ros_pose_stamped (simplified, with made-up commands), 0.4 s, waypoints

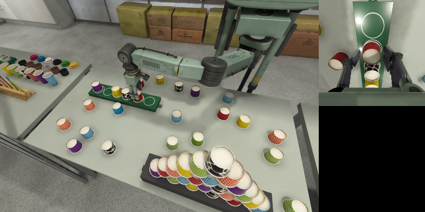R 531 -531 899, 0 0 -100, 100 -1 0, 62. Base. Camera 1037 -183 1517, -57 -25 -78, -33 94 -7
pose: {position: {x: 0.5309, y: -0.5310, z: 0.8991}, orientation: {x: 0.710, y: 0.704, z: 0.000, w: 0.001}}
gripper: {position: 0.0621}
base: {forward: 0.0000, left: 0.0000, turn_left: 0.000}

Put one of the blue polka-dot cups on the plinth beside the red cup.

pose: {position: {x: 0.5442, y: -0.4759, z: 0.9229}, orientation: {x: 0.710, y: 0.704, z: 0.000, w: 0.001}}
base: {forward: -0.0002, left: -0.0002, turn_left: 0.000}
